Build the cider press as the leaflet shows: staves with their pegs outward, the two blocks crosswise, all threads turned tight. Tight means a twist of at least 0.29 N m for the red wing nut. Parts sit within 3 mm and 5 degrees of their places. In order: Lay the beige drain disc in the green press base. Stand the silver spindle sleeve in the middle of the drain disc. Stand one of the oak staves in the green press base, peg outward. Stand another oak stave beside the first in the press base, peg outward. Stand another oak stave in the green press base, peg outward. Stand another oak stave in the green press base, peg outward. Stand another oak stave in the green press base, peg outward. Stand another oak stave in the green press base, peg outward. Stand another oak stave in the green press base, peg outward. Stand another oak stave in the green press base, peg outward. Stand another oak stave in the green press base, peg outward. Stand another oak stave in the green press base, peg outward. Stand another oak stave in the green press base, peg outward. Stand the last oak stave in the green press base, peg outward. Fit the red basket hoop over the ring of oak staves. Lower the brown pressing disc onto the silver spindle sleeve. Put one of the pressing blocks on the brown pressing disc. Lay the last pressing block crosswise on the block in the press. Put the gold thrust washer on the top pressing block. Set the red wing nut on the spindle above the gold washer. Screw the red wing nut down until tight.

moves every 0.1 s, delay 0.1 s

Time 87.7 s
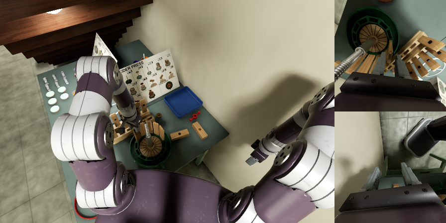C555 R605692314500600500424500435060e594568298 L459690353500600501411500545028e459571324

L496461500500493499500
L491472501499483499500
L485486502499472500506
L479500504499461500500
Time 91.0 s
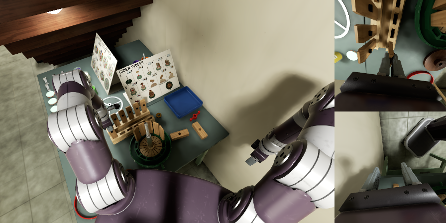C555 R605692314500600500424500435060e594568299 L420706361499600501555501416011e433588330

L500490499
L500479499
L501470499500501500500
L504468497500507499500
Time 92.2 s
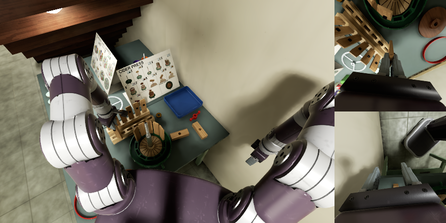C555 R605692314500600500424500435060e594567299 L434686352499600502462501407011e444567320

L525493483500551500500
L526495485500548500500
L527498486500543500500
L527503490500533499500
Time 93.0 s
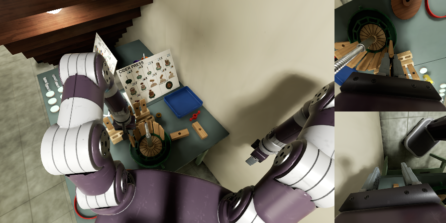C555 R605692314500600500424500435060e594567299 L455686343500600500400500494011e457564318

hold
hold
hold
L499502500
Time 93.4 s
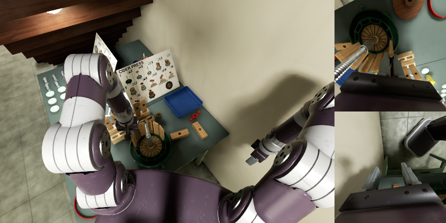C555 R605692314500600500424500435060e594567299 L457687343500600501400500494011e458564318

L500504500501500499500
L500508500
L499511499
L499514499
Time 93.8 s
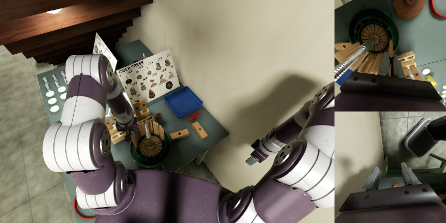C555 R605692314500600500424500435060e594567299 L457689343501600501400501494011e458566319

L500515499
L500513499
L500509499
L500504499
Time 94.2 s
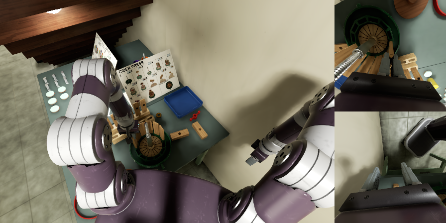C555 R605692314500600500424500435060e594567299 L457696343501600501400501494011e458571323

L500501499500501500500
hold
hold
L499499500
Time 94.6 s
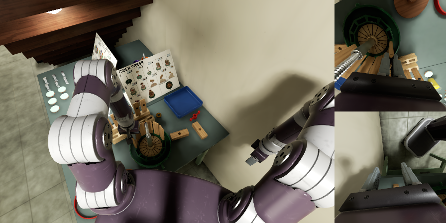C555 R605692314500600500424500435060e594567299 L457696343500600501400501495011e458572324

hold
hold
hold
L500500499500500500517
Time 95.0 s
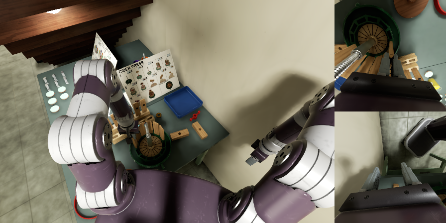C555 R605692314500600500424500435060e594567299 L457696343501600501400501495011e458572323

hold
hold
hold
hold
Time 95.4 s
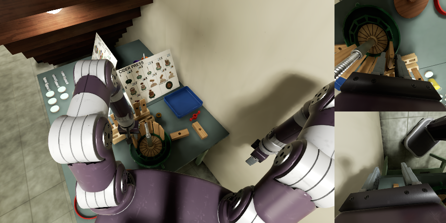C555 R605692314500600500424500435060e594567299 L457697343501600501400501495028e458572324

L499494498501500500500
L500487498
L500474498
L499461499
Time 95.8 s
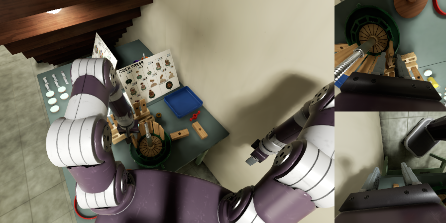C555 R605692314500600500424500435060e594567299 L457692343501600502400501495028e458570322

L498459505500503500500
L496465512499506500500
L492482526499514500500
L487501540499522500506
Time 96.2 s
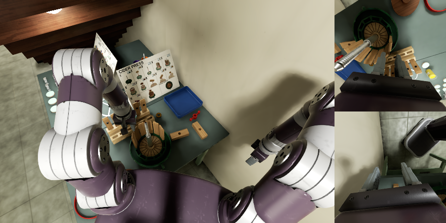C555 R605692314500600500424500435060e594567299 L456677347501600502400501502028e458558314

L484515550499527500500
L483523555500530501500
L483526556501532501500
L483526556501533500500
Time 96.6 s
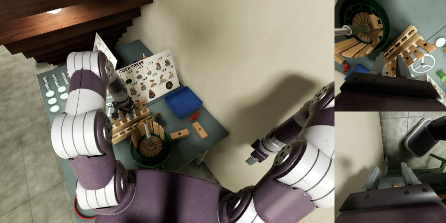C555 R605692314500600500424500435060e594567299 L449684369501600500410501543034e455568326

L483524553501531500500
L485522549502528500500
L488517537502522500500
L492511523502514501500
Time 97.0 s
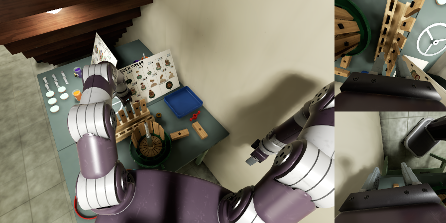C555 R605692314500600500424500435060e594567298 L443694391501600499437502578034e450589339

L496505511502507501500
hold
L500499500
hold
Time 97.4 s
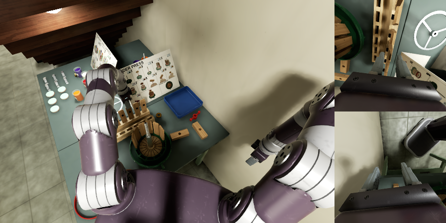C555 R605692314500600500424500435060e594567298 L441696396500600500445500584034e449596342

hold
L501503499
L501507499
L501513499
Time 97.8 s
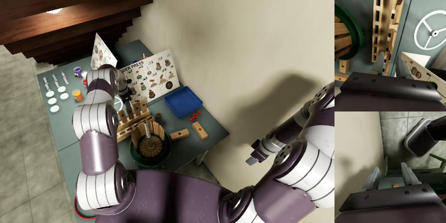C555 R605692314500600500424500435060e594567298 L442697396500600500445500583034e450596342

L501519499
L501517499
L500512499501500500466
L500506499
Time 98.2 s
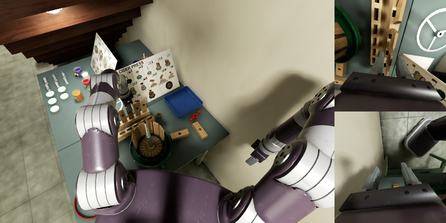C555 R605692314500600500424500435060e594567298 L442705396500600500445500583028e450602343

hold
hold
hold
L500496499
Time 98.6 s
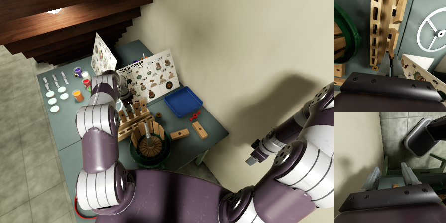C555 R605692314500600500424500435060e594567299 L442705396500600501445499583011e450603344

L500490499
L499478499
L500467497500499500500
L504460492500495500500
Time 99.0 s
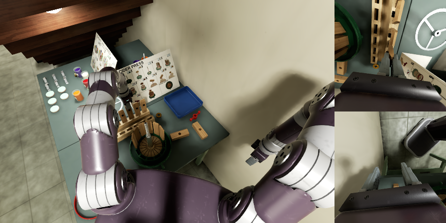C555 R605692314500600500424500435060e594567298 L442699396500600501445499583011e450599342

L508456485499491500500
L514452477499485500500
L520452469499479500500
L523452463499475500500
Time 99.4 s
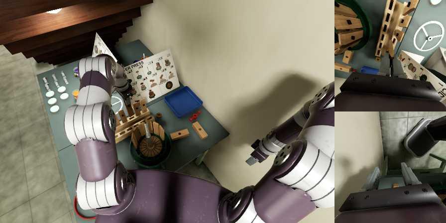C555 R605692314500600500424500435060e594567298 L447680389500600502431498572011e452580336

L524452461499474499500
L524453461498475499500
L524453461498475499500
L528459462498476499500
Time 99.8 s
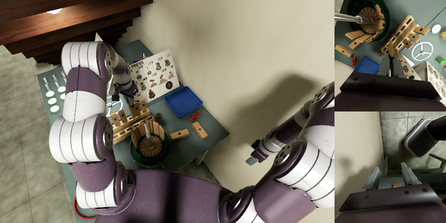C555 R605692314500600500424500435060e594567299 L457660373499600502409498541011e459559321

L534467464498479499500
L542479467499482499500
L550491469499485499500
L554499471499488499500
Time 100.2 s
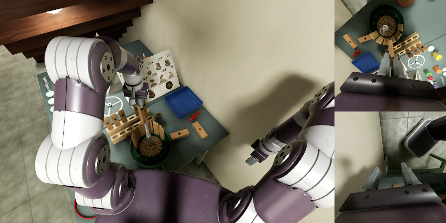C555 R605692314500600500424500435060e594567299 L474648358499600502401499511011e465547305

L555503473499490499500
L548511476499492499500
L537519480500493499500
L521530487500496498500
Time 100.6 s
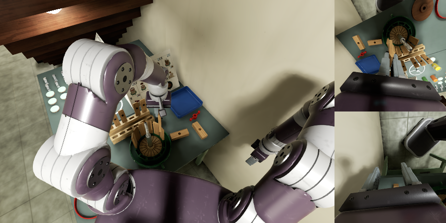C555 R605692314500600500424500435060e593567299 L496651348499600501400499497011e474546301

L507539493
L499545497500499499500
L496547498
L495545498
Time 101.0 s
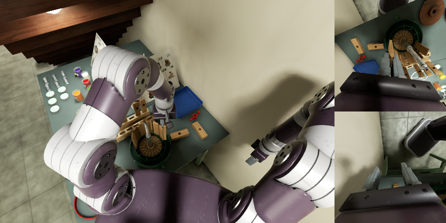C555 R605692314500600500424500435060e594567299 L499669345500600500400500494011e481554308

L496540498
L496530498
L497519499
L498509498
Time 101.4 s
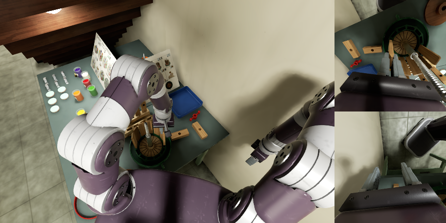C555 R605692314500600500424500435060e593567299 L498685345500600501400500494011e484565316

hold
hold
L499501500
L499504500
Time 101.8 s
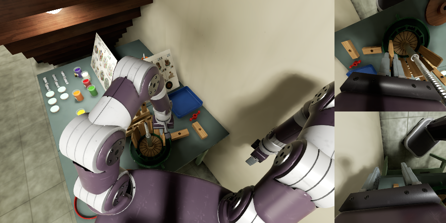C555 R605692314500600500424500435060e593567299 L498687345500600501400500494011e485567317

L499508500
L499511499
L499514499
L499515499
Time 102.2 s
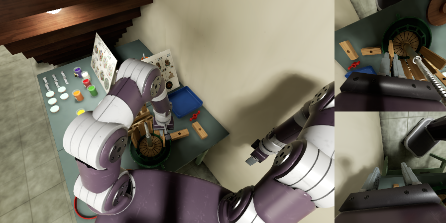C555 R605692314500600500424500435060e593567299 L498691345500600501400500494011e485570319

L499513499
L499509499
hold
hold
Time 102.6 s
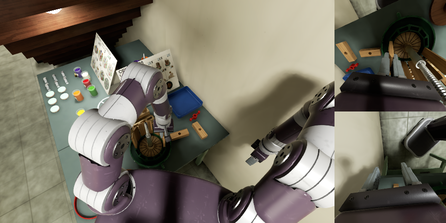C555 R605692314500600500424500435060e593567299 L498696345500600501400500494011e487574321

hold
L499499500
hold
hold
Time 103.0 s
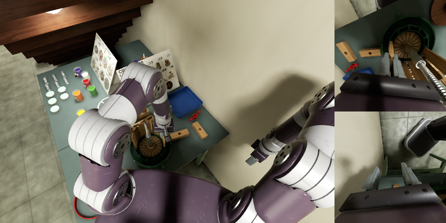C555 R605692314500600500424500435060e593567299 L498696345500600501400500494011e486574321

hold
L499500499500500500517
hold
L499499499
hold
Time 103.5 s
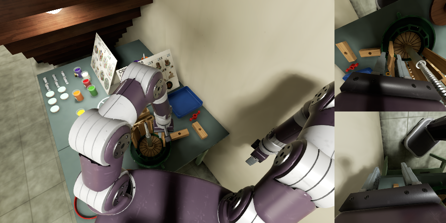C555 R605692314500600500424500435060e593567299 L498696345500600501400500494028e487574321

hold
L499495499
L499488499
L499473499
